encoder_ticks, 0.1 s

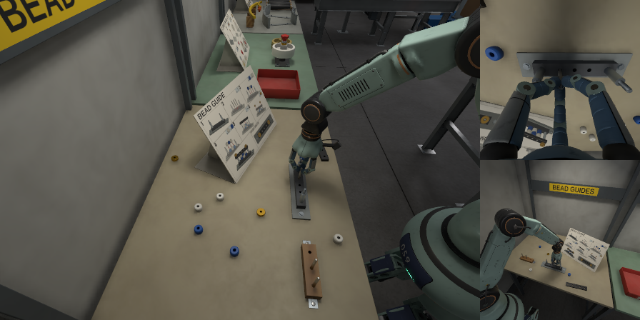R joints 34 24 108 7 41 -96, 377 -263 84, 0 0 -100, 55 84 0, 3, tips 0 -8 146, 9 6 146, -9 5 146. Torso joints 274. Base. Camera 568 314 703, 3 -70 -71, -100 -4 -1
2435,2323,3278,2125,2515,958,3,0,-8,146,9,6,146,-9,5,146,274,0,0,2048

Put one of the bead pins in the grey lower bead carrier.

2435,2326,3280,2126,2511,957,0,0,0,143,-1,-1,140,2,-1,140,274,0,0,2048
